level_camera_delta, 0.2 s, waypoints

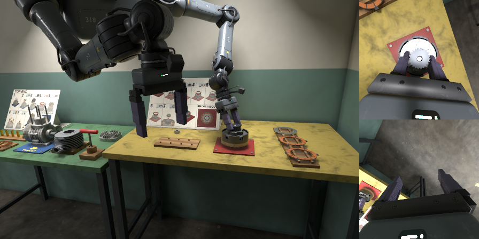R -43 157 480, 4 100 -1, -79 3 -62, 94. L 226 333 961, 28 90 -32, -75 0 -66, 50. Base. Camera 431, -1 29 96, 100 4 0

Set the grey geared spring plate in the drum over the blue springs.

R501500500 L501503501500500500484
